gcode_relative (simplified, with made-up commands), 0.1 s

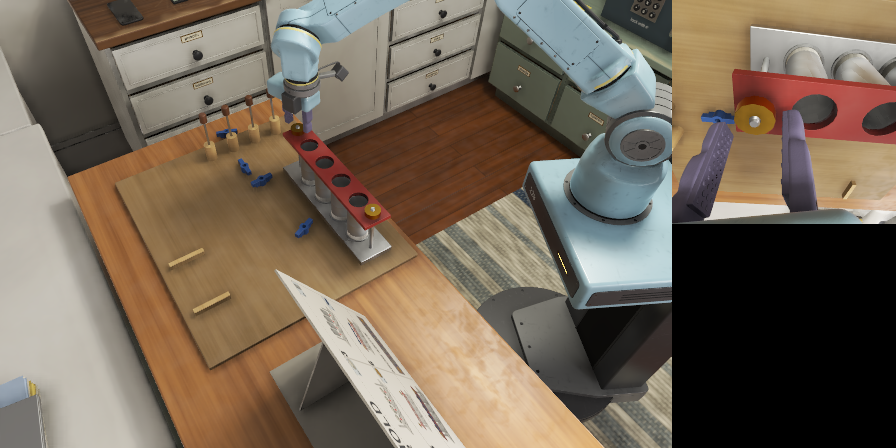R 650 -158 1009, 0 0 -100, -73 68 0, 39. Camera 640 693 1703, -4 -64 -76, -100 7 -2

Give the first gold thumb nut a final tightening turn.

G91 G1 X0.3 Y-0.5 Z-0.2 A0.1 B-0.2 C0.4 S39.4
